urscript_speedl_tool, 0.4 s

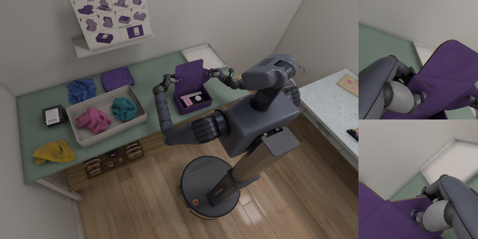R 263 1015 1033, -96 25 15, 17 8 98, 0, tips 16 43 122, 20 55 124, 5 56 125, -12 55 122, -28 57 110. L 63 1004 956, 88 34 34, 39 -8 -92, 3, tips 15 -40 123, 21 -57 126, 4 -57 125, -12 -57 121, -27 -56 109. Base. Camera 2001, 5 85 53, 100 -6 0

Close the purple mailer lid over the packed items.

speedl(in_tool([0.000, -0.017, -0.003, -0.67, -0.01, 0.14]), a=5) # right
rq_move(255) # right
set_thumb([0.000, 0.000, 0.000]) # right
set_index([0.000, 0.000, 0.000]) # right
set_middle([0.000, 0.000, 0.000]) # right
set_ring([0.000, 0.000, 0.000]) # right
set_little([0.000, 0.000, 0.000]) # right
speedl(in_tool([0.000, 0.000, 0.000, 0.00, 0.00, 0.00]), a=5) # left
rq_move(254) # left
set_thumb([-0.005, 0.021, 0.014]) # left
set_index([0.002, -0.009, 0.005]) # left
set_middle([0.001, -0.004, 0.002]) # left
set_ring([0.000, 0.003, -0.001]) # left
set_little([0.000, 0.000, 0.000]) # left
set_base([0.000, 0.000, 0.000])
